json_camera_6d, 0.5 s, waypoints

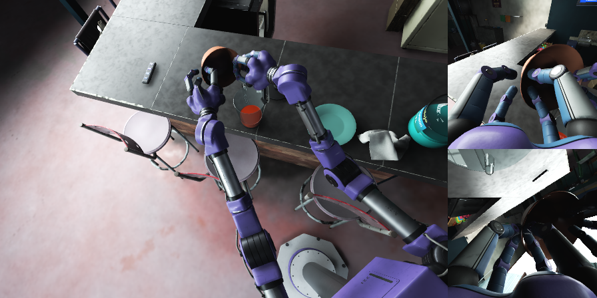R 58 -332 952, -60 -43 68, -63 -28 -73, 3, tips 0 -11 177, 10 1 178, 1 11 177, -10 -1 177. L -78 -280 927, -13 -85 51, 54 -49 -69, 38, tips 0 29 179, 28 0 178, 0 -29 179, -29 0 179. Camera 1096, -15 -33 -93
{"right": {"position": [0.058, -0.332, 0.952], "rotation": [-0.503, 0.858, 0.101, -0.625, -0.281, -0.728], "gripper": 0.003, "thumb": [0.000, -0.011, 0.177], "index": [0.010, 0.001, 0.178], "middle": [0.001, 0.011, 0.177], "ring": [-0.010, -0.001, 0.177]}, "left": {"position": [-0.078, -0.280, 0.927], "rotation": [-0.834, -0.186, -0.520, 0.537, -0.489, -0.687], "gripper": 0.038, "thumb": [0.000, 0.029, 0.179], "index": [0.028, 0.000, 0.178], "middle": [0.000, -0.029, 0.179], "ring": [-0.029, 0.000, 0.179]}}

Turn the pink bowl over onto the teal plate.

{"right": {"position": [0.073, -0.332, 0.951], "rotation": [-0.525, 0.850, 0.055, -0.613, -0.332, -0.717], "gripper": 0.000, "thumb": [0.000, 0.013, 0.159], "index": [-0.028, -0.003, 0.146], "middle": [-0.001, -0.023, 0.150], "ring": [0.025, 0.000, 0.147]}, "left": {"position": [-0.079, -0.241, 0.904], "rotation": [-0.836, -0.183, -0.518, 0.534, -0.487, -0.691], "gripper": 0.038, "thumb": [0.000, 0.029, 0.179], "index": [0.029, 0.000, 0.178], "middle": [0.000, -0.029, 0.179], "ring": [-0.029, 0.000, 0.178]}}
